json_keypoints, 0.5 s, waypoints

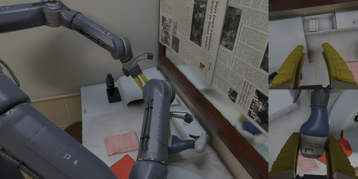R 453 -460 55, 3 -10 -99, -90 -43 1, 80. L 657 -225 133, 37 -28 -88, -60 -80 0, 56. Camera -3 -722 647, 64 55 -54, 64 -77 -4
{"right": {"points": [449.3, -447.8, 174.4, 498.4, -438.1, 54.3, 407.9, -481.2, 55.7]}, "left": {"points": [611.9, -191.1, 239.3, 633.8, -255.7, 133.4, 679.6, -194.6, 133.1]}}

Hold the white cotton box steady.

{"right": {"points": [419.7, -397.8, 180.8, 490.6, -415.8, 74.2, 407.9, -465.0, 71.0]}, "left": {"points": [611.8, -191.1, 239.4, 633.9, -255.3, 133.5, 679.3, -194.8, 133.2]}}
